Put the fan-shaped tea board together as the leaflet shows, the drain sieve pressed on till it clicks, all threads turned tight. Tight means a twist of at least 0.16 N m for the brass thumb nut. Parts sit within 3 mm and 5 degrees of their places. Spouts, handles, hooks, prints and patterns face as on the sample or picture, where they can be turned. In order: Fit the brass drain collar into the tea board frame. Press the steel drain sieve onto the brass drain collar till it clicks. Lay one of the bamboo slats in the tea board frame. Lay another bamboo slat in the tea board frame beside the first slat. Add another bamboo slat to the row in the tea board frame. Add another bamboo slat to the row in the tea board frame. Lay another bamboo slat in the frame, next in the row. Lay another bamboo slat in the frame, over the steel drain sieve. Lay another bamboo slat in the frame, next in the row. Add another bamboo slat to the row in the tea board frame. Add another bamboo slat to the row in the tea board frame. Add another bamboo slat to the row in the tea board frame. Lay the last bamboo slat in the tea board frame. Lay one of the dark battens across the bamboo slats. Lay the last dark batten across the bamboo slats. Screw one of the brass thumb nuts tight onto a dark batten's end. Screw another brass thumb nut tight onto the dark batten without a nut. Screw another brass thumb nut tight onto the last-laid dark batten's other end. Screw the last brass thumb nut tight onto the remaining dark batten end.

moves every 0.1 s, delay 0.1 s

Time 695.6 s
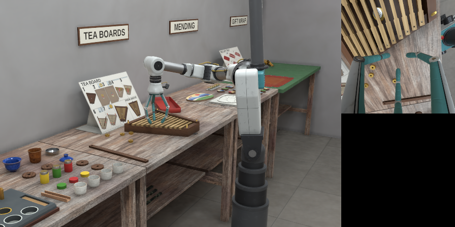C515 R479644763500600500525500403055t500466700i530517700m471517700e552590808

B501518505
hold
hold
hold
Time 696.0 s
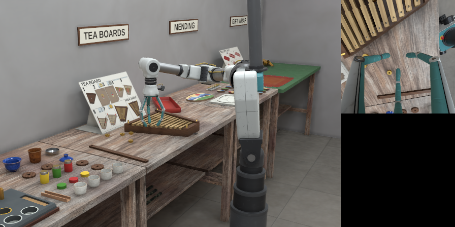C515 R476644755500600500527500404055t500466700i530517700m471517700e550590804

hold
hold
hold
hold
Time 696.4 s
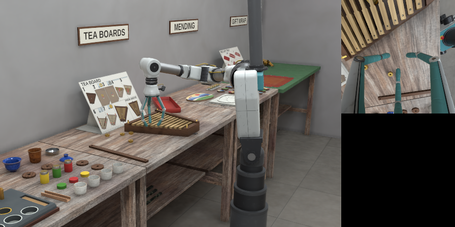C515 R477645757500600499527500404055t500466700i530517700m471517700e550590804

hold
hold
hold
R496499492t500505500i496498500m504498500
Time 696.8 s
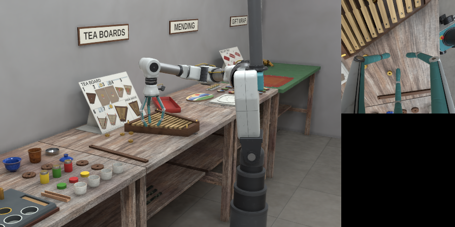C515 R477644756500600500527500404055t500466700i530517700m471517700e550590803

R489499483i495497500m504497500
R479499469500498500500t500505500i495497500m504497500
R471499457500496500500t500501500i499499500m501499500
R465499448500494500500t500509498i490494497m511494497e451499471
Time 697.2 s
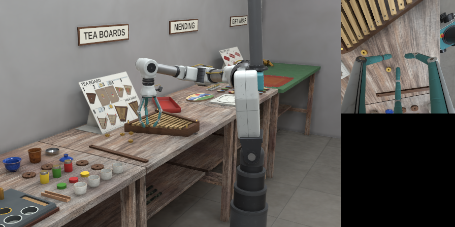C515 R472644750500600499528500404044t500471699i525514700m475514700e545591801

R462499443501494500500t500502500i498499500m502499500e448493467
R460498442501494500500t500506499i492496498m508496498e449490464
R460499441501493501500t500497501i503502501m497502501e450495459
R460500441500493501500m497502501
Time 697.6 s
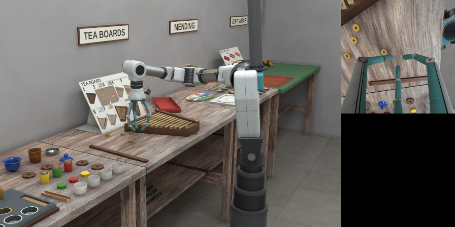C515 R460645732501600500534500406030t500477699i518510698m482510698e527590790

R461503442500493501500t500497501
R463509445500494501500
R467516451500494501500
R476524463
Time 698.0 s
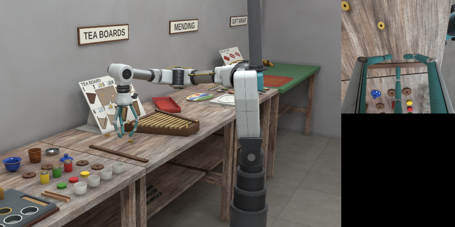C515 R445647710501600500542500409038t500474700i522513699m478513699e509590770

R484527475
R492525487
R497519494
R500511498
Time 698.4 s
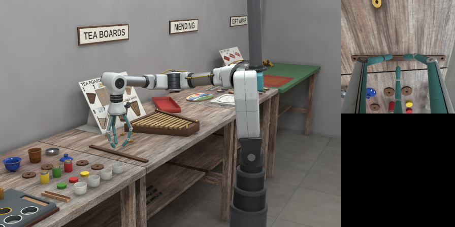C515 R441655704500600500544500410038t500474700i522513699m478513699e506592764

R501505499
hold
hold
hold
R501503499
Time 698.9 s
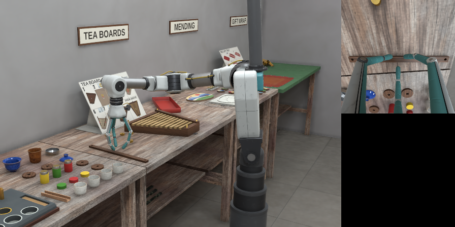C515 R441658704500600500544500410038t500474700i522513699m478513699e507594764

R502508499
R502512499
R501512499
R501510499
